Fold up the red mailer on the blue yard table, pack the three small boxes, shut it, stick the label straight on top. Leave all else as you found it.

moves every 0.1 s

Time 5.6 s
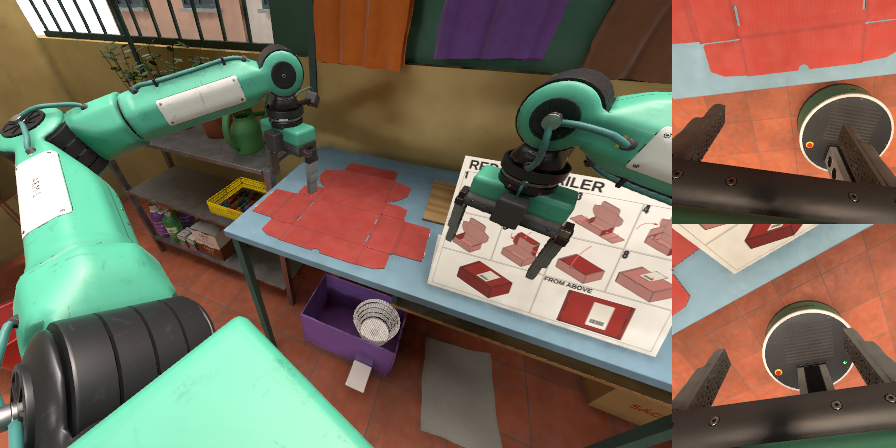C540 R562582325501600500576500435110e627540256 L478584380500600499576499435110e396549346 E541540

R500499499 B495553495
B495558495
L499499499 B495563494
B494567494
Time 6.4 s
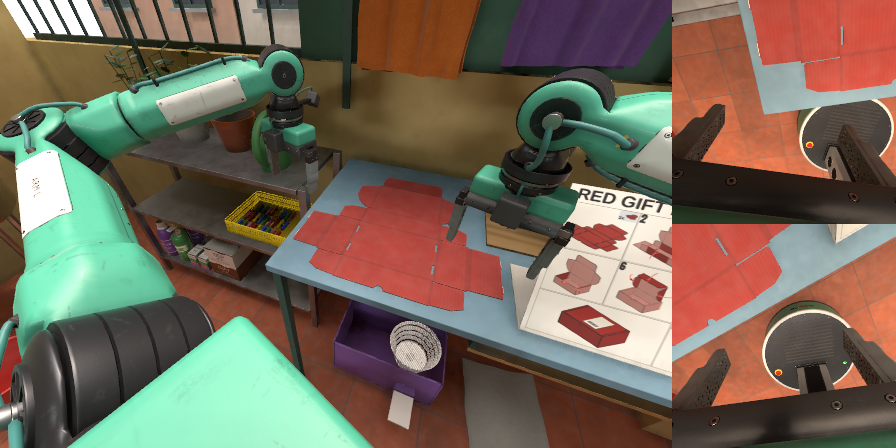C540 R563582325501600500576500435110e629540255 L478584380500600499576499435110e397549345 E541540

B494571493
B494569494
B494566494
B494562494
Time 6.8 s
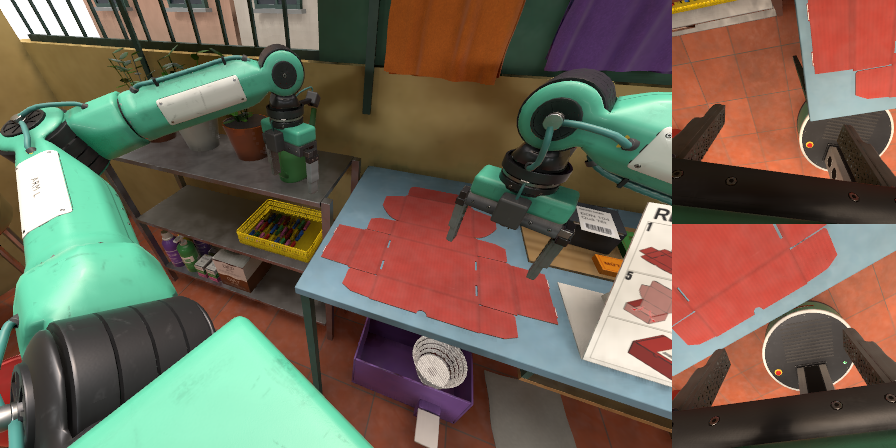C540 R563582325501600500576500435110e629540255 L479584380500600499576499435110e397549345 E541540

B495556495
B496550496
B496544496
B496538496
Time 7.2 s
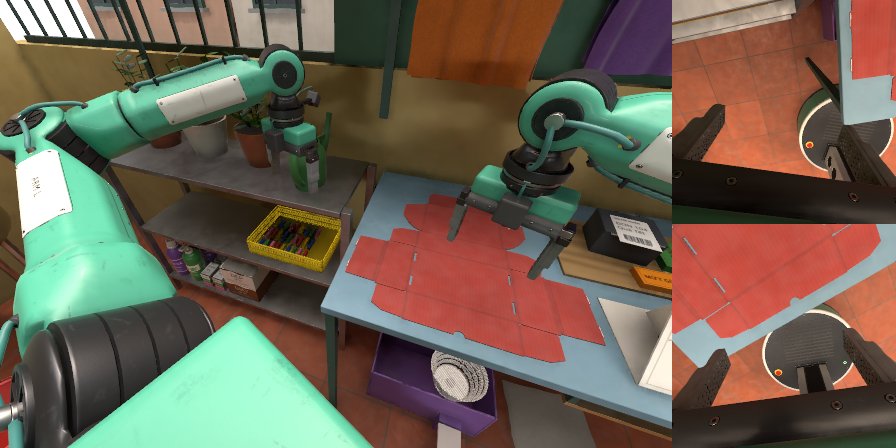C540 R563582325501600500576500435110e628540256 L479584380500600499576499435110e396549346 E541540

B497530497
B498522498
B499513499
hold
